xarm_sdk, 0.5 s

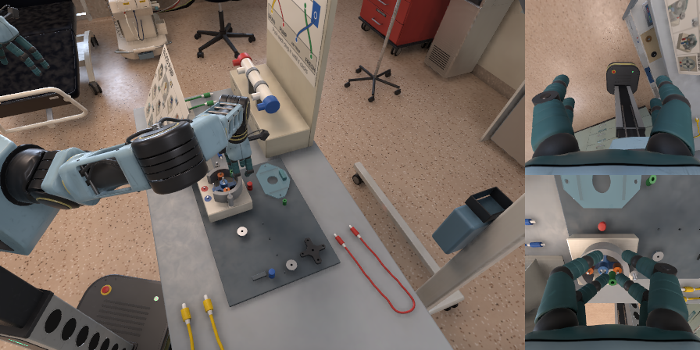R 336 -511 147, -2 1 -100, -85 -52 1, 24, tips 18 -20 131, 19 20 131, -19 11 129, -19 -12 128. L 446 138 356, 0 0 -100, 0 -100 0, 112, tips 19 66 131, 19 -66 131, -19 -66 131, -19 66 131. Base. Camera -233 -677 848, 62 10 -78, 16 -99 0
right.set_servo_cartesian([336.0, -510.9, 147.1, 179.4, 1.0, -58.7])
right.set_gripper_position(182)
right.move_thumb(18.4, -20.2, 130.8)
right.move_index(18.6, 19.9, 130.7)
right.move_middle(-18.6, 11.5, 128.8)
right.move_ring(-18.6, -11.6, 128.5)
left.set_servo_cartesian([446.4, 137.7, 356.2, -179.9, 0.0, 0.0])
left.set_gripper_position(850)
left.move_thumb(18.6, 66.1, 131.0)
left.move_index(18.6, -66.1, 131.0)
left.move_middle(-18.6, -66.1, 131.0)
left.move_ring(-18.6, 66.2, 131.0)
base.move(0.0, 0.0, 0.0)

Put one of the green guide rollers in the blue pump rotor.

right.set_servo_cartesian([356.9, -505.6, 121.7, 179.8, 0.9, -59.3])
right.set_gripper_position(183)
right.move_index(18.6, 20.2, 130.8)
right.move_middle(-18.6, -0.8, 123.0)
right.move_ring(-18.6, 0.6, 122.8)
left.set_servo_cartesian([446.1, 137.8, 356.2, -180.0, 0.0, 0.0])
